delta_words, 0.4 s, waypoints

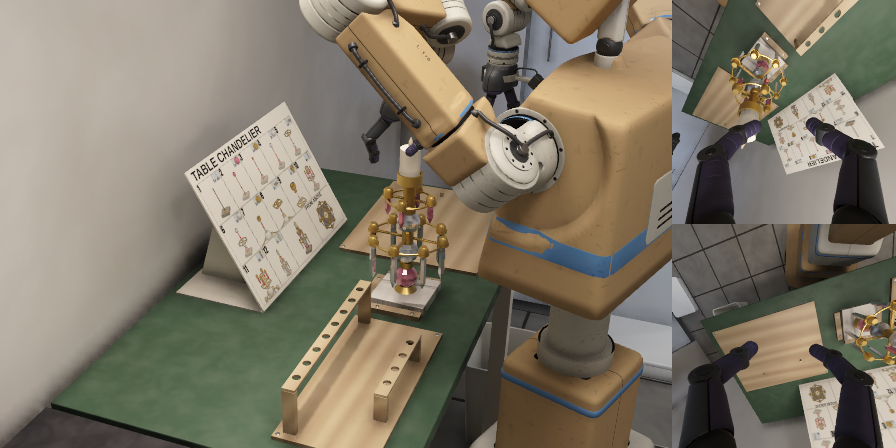R 319 671 1708, 0 100 0, -66 0 -75, 60, tips 0 -39 146, 0 38 147. L 97 600 1444, -17 91 39, -91 1 -41, 51, tips 0 34 146, 0 -34 146. Base. Camera 934, 0 45 89, 100 0 0

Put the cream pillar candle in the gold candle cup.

R right 0 open 1t500499500i500500500 L left 51 down 14 near 60 tipnear 16 tipright 7 open 1t500501500i500499500 B500500500
